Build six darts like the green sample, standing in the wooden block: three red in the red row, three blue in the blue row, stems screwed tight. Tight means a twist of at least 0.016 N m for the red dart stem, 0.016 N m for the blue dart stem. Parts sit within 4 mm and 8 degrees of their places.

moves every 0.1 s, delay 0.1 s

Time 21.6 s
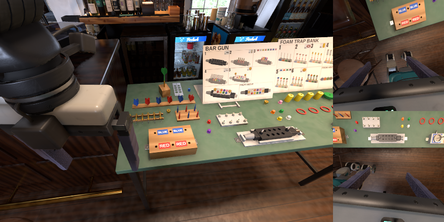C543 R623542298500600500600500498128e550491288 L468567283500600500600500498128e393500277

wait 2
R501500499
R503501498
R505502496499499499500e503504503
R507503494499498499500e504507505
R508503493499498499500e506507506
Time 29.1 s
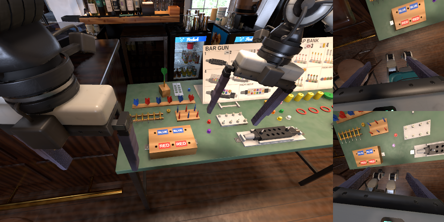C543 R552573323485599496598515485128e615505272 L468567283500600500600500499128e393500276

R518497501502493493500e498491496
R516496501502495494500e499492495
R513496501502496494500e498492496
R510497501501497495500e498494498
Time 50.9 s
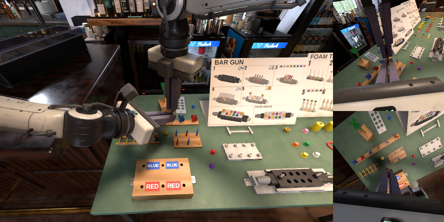C543 R505573332500600500565500424006e564490288 L506583333564550558567500426007e391525286

R499500500500558500500e488486490
R500500500500558500500
R500500500501559500500e494494495
R500500500500559500500e500500499
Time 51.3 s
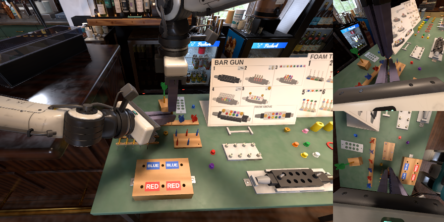C543 R505574332500600500482500402006e560486284 L506583333564550558567500426007e391525287

R500500500500558501500e501500500
R500500500500558500500e501500501
R500500500500558500500e499500500
R499500501500559500500e500500500
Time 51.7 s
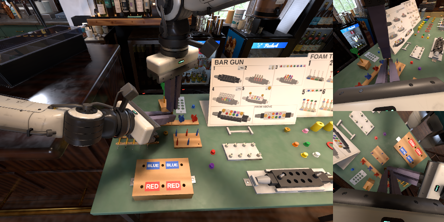C543 R505574332500600500412500453006e559486284 L506583333564550558567500426007e391525287

R500500500500559500500e501501501
R500500500500558500500e501500500
R500500500500558501500e500500500
R499500500500559501500e500500500
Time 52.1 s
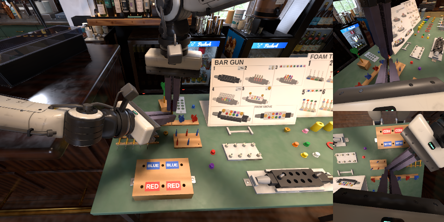C543 R505574332500600500408500539006e560486284 L506583333564550558567500426007e392525287

R499500500500559500500e500501501
R500500500500558500500e501501502
R500500500500554500510
R500500500500534501500
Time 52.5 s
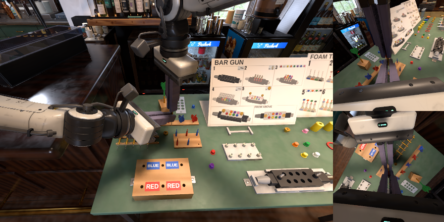C543 R505574332500600500462500593006e560486284 L506583333564550558567500426007e392525287

hold
hold
R500500500499500500500
hold
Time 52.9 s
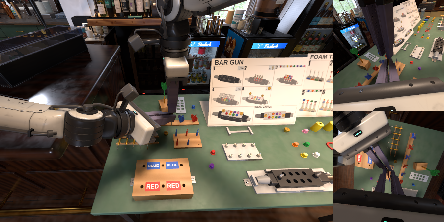C543 R505574332500600500492500600016e559485283 L506583332564550558567500425007e392526287

R500500500500496500500e504505504
R500500500500475500500e514513511
R500501500500453500500
R500500501500443500500
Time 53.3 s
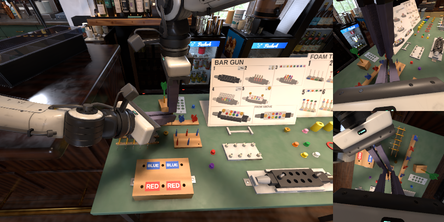C543 R505574332500600500466500594016e563489287 L506583333564550558567500425007e392525287

R500500500500441500500
R500500500500442500500
R500500500500442500500
R500500500500442500500
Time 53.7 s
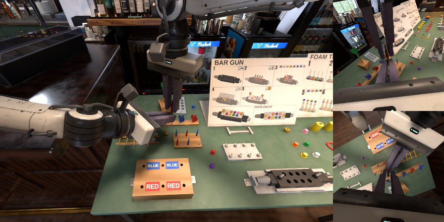C543 R505574332500600500405500533016e567496291 L506583333564550558567500425007e392525287

R500500500500442501500
R500501500500441501500e506510505
R500501500500441500500
R500500500500442500500
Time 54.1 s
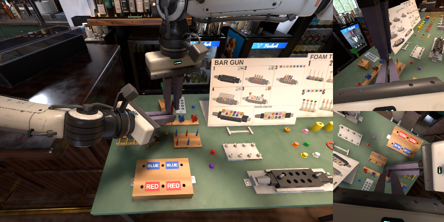C543 R505574332500600500416500446016e569501294 L506583333564550558567500426007e391525287

R500500500500442500500
R500500500500441500500
R500500500500441500500
R500500500500442500500e503509503
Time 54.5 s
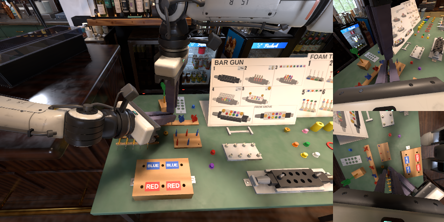C543 R505574332500600500489500401016e571506296 L506583333564550558567500426007e391525287

R500500500500442500500
R500500500500442500500e501503501
R500500500500442500500
R500500500500441500500
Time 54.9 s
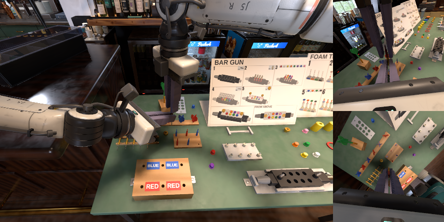C543 R505574332500600500570500429016e572509297 L506583333564550558567500426007e392525287

R500500500500441500500
R500500500500442500500e500506502
R500501500500442500500
R500500500500441500500
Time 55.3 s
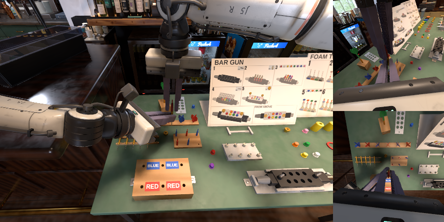C543 R505574332500600500599500511016e572512298 L506583333564550558567500426007e392525287

R500500500500445499484
R500500500500467500500
R500500500500489500500
R500500500
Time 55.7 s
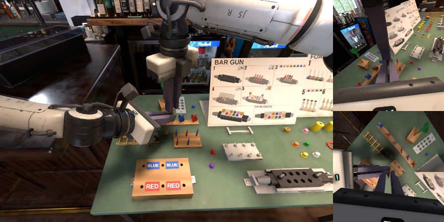C543 R505573332500600500574501568007e572515299 L506583333564550558567500425007e392525287

R500500500500504500500
R500500500500525500500
R500500500500547500500e500490497
R500500500500557500500
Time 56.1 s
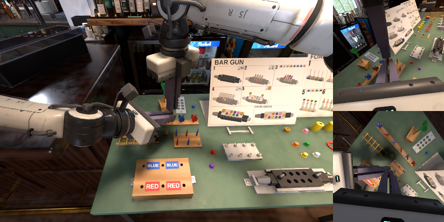C543 R505574332500600500589500546006e572513299 L506583333564550558567500426007e392525287

R499500499500558500500
R499500499500558500500
R499500500500558500500
R499500500500559500500e498490496
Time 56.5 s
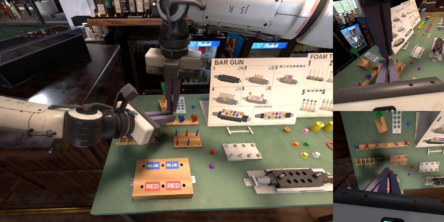C543 R505574332500600501592500460006e572510298 L506583333564550558567500426007e391525286

R499500500500559501500
R499500500500558501500
R500500500500558501500
R499500500500559501500e498488495
